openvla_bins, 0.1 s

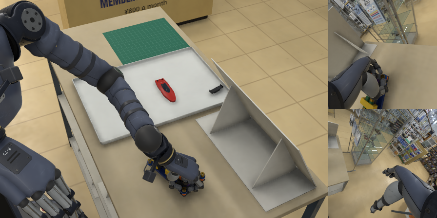R -190 148 623, 0 71 70, 90 30 -30, 96, tips 15 -12 123, 21 106 124, 4 106 125, -13 107 122, -28 104 102. L 61 239 1136, 0 72 70, -99 -10 10, 7, tips 17 -31 106, 18 -63 108, 6 -43 74, -10 -40 66, -21 -39 59. Base. Camera 1010, 0 -71 -70

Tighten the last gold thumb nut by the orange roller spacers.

128 128 128 128 128 128 255 128 128 128 128 128 128 128 128 128 128 128 128 128 128 128 128 128 128 128 115 115 19 128 128 128 128 128 128 128 128 128 128 128 128 128 128 128 128 128 128
